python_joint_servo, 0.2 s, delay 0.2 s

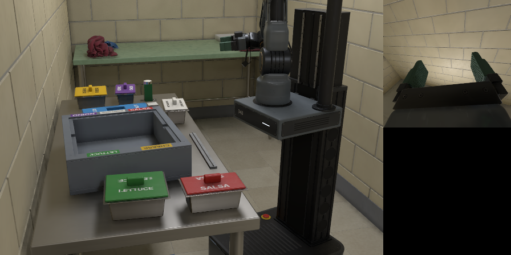R joints 118 5 143 91 82 28, 88 -346 314, 83 -55 -11, 54 84 -8, 94. Torso joints 527. Base. Camera 1146 1354 639, -44 -83 -34, -88 47 -1
arm.servo_j([2.056, 0.087, 2.487, 1.593, 1.426, 0.495])
arm.gripper.move(0.094)
torso.move(0.527)
base.move(0.000, 0.000, 0.000)

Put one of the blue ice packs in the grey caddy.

arm.servo_j([2.047, 0.083, 2.492, 1.600, 1.419, 0.493])
base.move(0.011, 0.000, -0.001)
